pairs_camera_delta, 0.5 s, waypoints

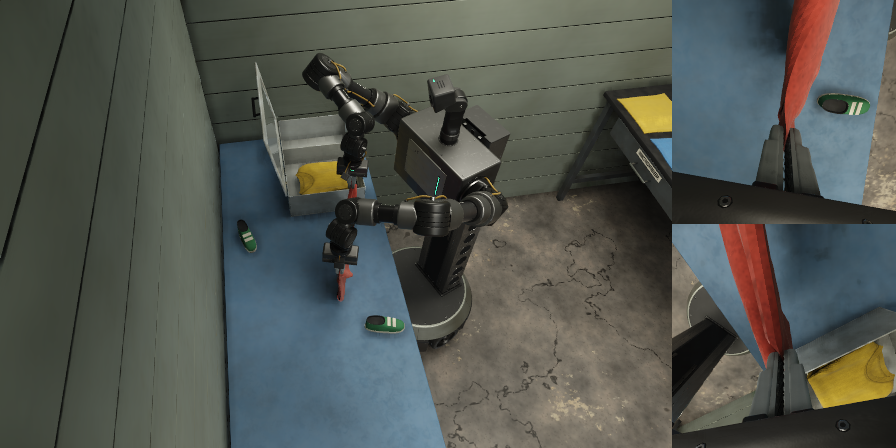R 58 -148 1914, -2 60 80, -99 -11 6, 3. L 13 152 1687, -2 60 80, 99 10 -6, 4. Base. Camera 1772, 0 -60 -80

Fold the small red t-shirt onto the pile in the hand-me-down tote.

R: position x=-36 y=+14 z=+30 rotation rx=+0.2 ry=-2.8 rz=+2.1 grip=+1 | L: position x=-36 y=+18 z=+28 rotation rx=+0.4 ry=-3.0 rz=+2.8 grip=-1 | base forward=+0 left=+0 turn_left=+0.0
